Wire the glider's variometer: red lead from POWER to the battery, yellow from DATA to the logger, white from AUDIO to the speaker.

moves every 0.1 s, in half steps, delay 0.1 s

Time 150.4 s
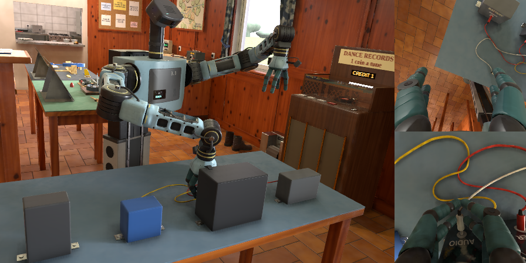C517 R510628507492598515592502538000t519494631i519508632m481513632r481486632e439557499 L585552604500600500439500421112t519566631i519434631m481434631r481566631e561530668

R492502509490492495500m500507499
R489504513485488490500i500506500m500501500r500498500
R486504517482486489500i500502500m500498500r500503500
R485504519482486489500
R485504519483488490500
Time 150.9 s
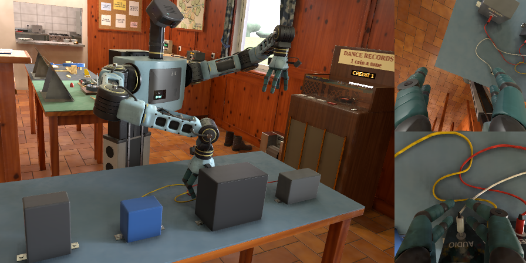C517 R509629509496600507590500544018t519483631i519517631m481518631r481480631e436556498 L585552603500600500439500421112t519566631i519434631m481434631r481566631e561530668

R487504514488492493500
hold
hold
hold
hold
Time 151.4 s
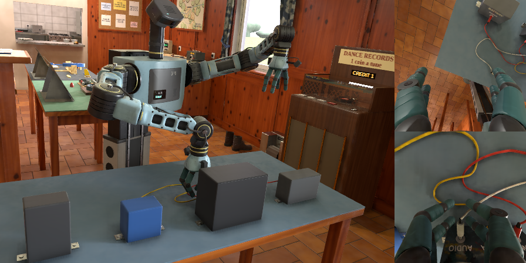C517 R507630510500600500588500548018t519483631i519517631m481518631r481482631e434556498 L585552603500600500439500421112t519566631i519434631m481434631r481566631e561530668

hold
R499500502
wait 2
R498500501
Rt500505500i500495500m500495500r500506500
hold
R498500501t500505500i500495500m500495500r500506500
Rt500505500i500495500m500495500r500506500
Rt500505500i500495500m500495500r500506500
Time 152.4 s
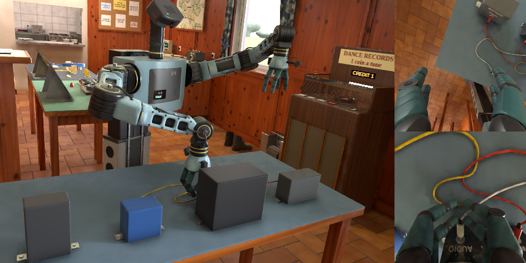C517 R507630510500600500588500548009t519487631i519513631m481513631r481487631e434556498 L585552603500600500439500421112t519566631i519434631m481434631r481566631e561530668

Rt500505500i500495500m500494500r500506500
Rt500505500i500495500m500494500r500501500
Rt500505500i500495500m500493499r500500499
Rt500506500i500494500m500491499
Rt500506499i500493499m500491498
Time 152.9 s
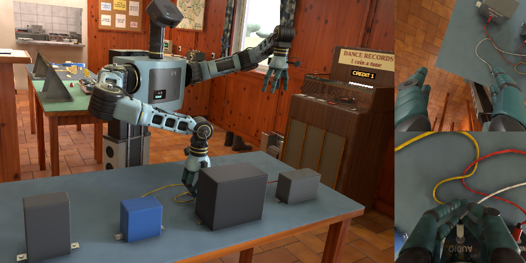C517 R507630511500600500588500548000t519494632i519508632m481510633r481489632e434556498 L585552603500600500439500421112t519566631i519434631m481434631r481566631e561530668

Rt500504498i500494497m500493497r500507498
Rt500508496i500488494m500488494r500514495
Rt500511494i500483491m500484491r500519492
Rt500511494i500483491m500483491r500519492
Ri500483492
Rt500511495
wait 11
R500498500502500501500
R502496499505500503500
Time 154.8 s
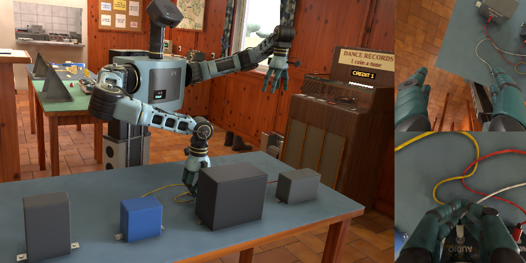C517 R507630511500600500588500548000t519496632i519507632m481508632r481490632e434556498 L585552603500600500439500421112t519566631i519434631m481434631r481566631e561530668

R503496497
R504496493
R505498490
R506498486
R508498483
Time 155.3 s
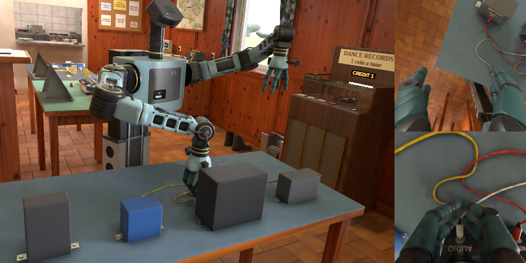C517 R507630510498600503588500548000t519496632i519507632m481508632r481490632e435557498 L585552604500600500439500421112t519566631i519434631m481434631r481566631e561530668

R509498481
R510500478
R512500476
R510500478
R509498481e511490501
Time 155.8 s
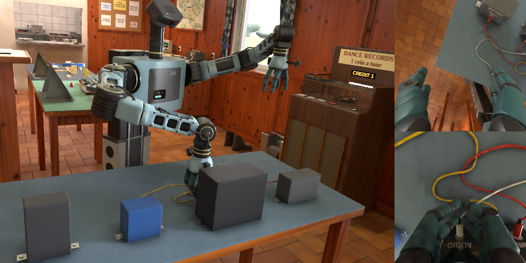C517 R509630508498600503588500548000t519496632i519507632m481508632r481490632e436557498 L585552604500600500439500421112t519566631i519434631m481434631r481566631e561530668

Re504494501
hold
hold
hold
hold
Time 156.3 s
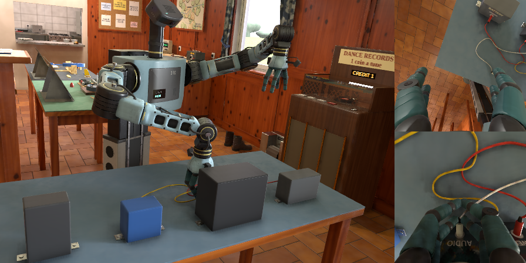C517 R509630507498600503588500548000t519496632i519507632m481507632r481490632e437556498 L584551604500600500439500421112t519566631i519434631m481434631r481566631e561530668

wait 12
R504500491
R499500496
R496500501
R495500506
R494500508
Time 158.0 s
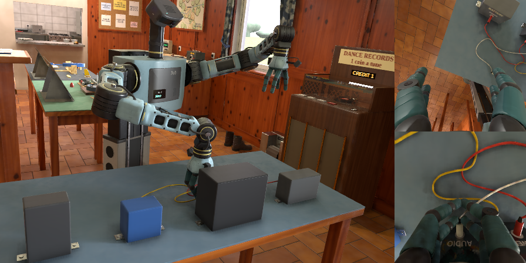C517 R509630507498600503588500548000t519496632i519507632m481507632r481490632e436556498 L585552604500600500439500421112t519566631i519434631m481434631r481566631e561530668

hold
Rm500483492
R495498506
hold
hold
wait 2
